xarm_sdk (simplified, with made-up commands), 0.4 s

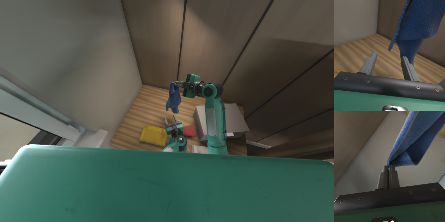R 583 -27 1257, 57 73 -38, -69 17 -71, 2. L 500 3 1010, 92 34 -21, 35 -94 1, 56. Base. Head 3 58. Camera 123 3 1702, 53 3 -85, 5 -100 0
right.set_servo_cartesian([583.4, -27.0, 1256.7, -118.0, 36.5, -55.4])
right.set_gripper_position(19)
left.set_servo_cartesian([500.5, 2.6, 1009.5, 178.1, -78.1, 22.0])
left.set_gripper_position(432)
base.move(0.0, 0.0, 0.0)
head.move(3.0, 58.0)

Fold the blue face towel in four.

right.set_servo_cartesian([583.4, -27.0, 1256.7, -118.1, 36.5, -55.4])
right.set_gripper_position(0)
left.set_servo_cartesian([500.5, 2.5, 1009.6, 178.3, -78.1, 21.8])
head.move(2.8, 57.9)
